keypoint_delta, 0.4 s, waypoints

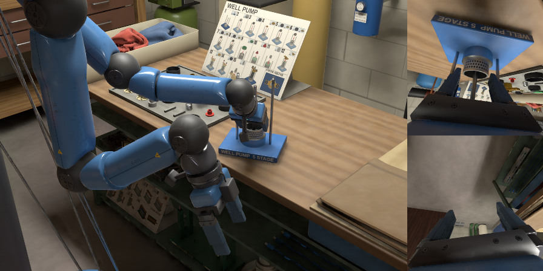R 40 660 783, 34 93 -13, 35 0 94, 94. L 135 707 1327, 24 74 62, -94 0 35, 63. Base. Camera 794, -1 49 87, 100 2 0

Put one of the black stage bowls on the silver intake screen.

R500499500 L471460470491499502505501498 B500500500
